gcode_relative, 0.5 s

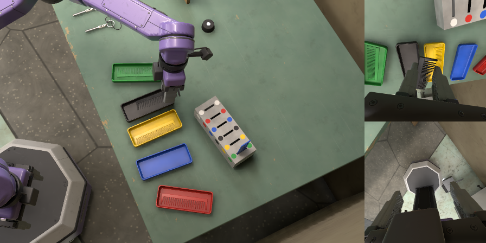R 356 -84 216, 0 0 -100, 0 -100 0, 94. L 606 255 115, -8 -22 -97, 32 -93 18, 29. Camera 694 -160 1098, -4 33 -94, 99 15 1

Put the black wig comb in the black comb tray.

T2 G91 G1 X-25.2 Y13.5 Z-34.1 A3.0 B14.2 C9.5 S24.1
